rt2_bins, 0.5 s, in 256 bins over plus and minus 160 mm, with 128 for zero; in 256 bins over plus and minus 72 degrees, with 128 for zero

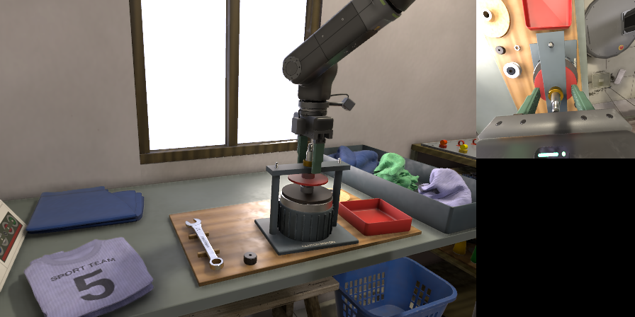R 567 111 196, -1 0 -100, -98 20 0, 63. Base. Camera -19 618 423, 85 -45 -28, -47 -88 2

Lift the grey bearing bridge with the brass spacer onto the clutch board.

0 128 128 128 128 127 128 249 128 128 128
